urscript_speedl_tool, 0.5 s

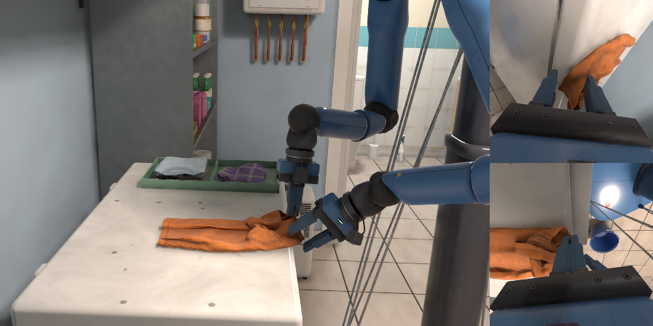R 129 456 1131, -8 99 -14, 99 9 10, 3. L 140 485 1039, -74 63 24, -66 -75 -6, 47. Base. Camera 502, 1 29 96, 100 -2 0

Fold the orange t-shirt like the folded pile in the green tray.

speedl(in_tool([0.000, 0.000, 0.000, 0.00, 0.00, 0.00]), a=5) # right
rq_move(239) # right
speedl(in_tool([-0.001, 0.005, 0.023, 0.00, 0.00, 0.00]), a=5) # left
rq_move(129) # left
set_base([0.000, 0.000, 0.000])
